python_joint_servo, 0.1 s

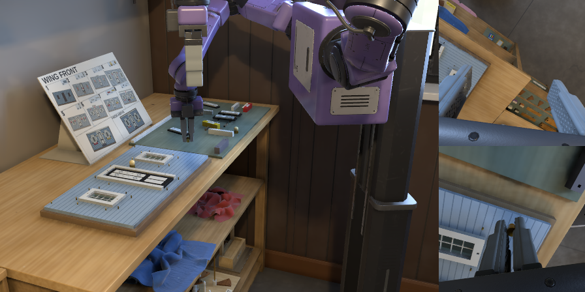R joints 114 45 44 117 74 68 130, 427 -197 80, -1 -1 -100, -100 -9 1, 10. L joints 164 62 41 114 -14 -121 81, 402 302 395, 0 0 -100, 0 100 0, 94. Torso joints 825. Base. Camera 404 1183 600, -5 -93 -37, -100 6 -1
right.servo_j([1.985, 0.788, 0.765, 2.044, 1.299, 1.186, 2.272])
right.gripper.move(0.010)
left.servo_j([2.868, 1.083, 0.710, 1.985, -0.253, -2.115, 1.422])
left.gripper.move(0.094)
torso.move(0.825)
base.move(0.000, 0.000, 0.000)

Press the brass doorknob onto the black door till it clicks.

right.servo_j([1.888, 0.593, 0.878, 1.856, 1.382, 1.195, 2.279])
right.gripper.move(0.000)
left.servo_j([2.868, 1.084, 0.710, 1.985, -0.252, -2.116, 1.422])
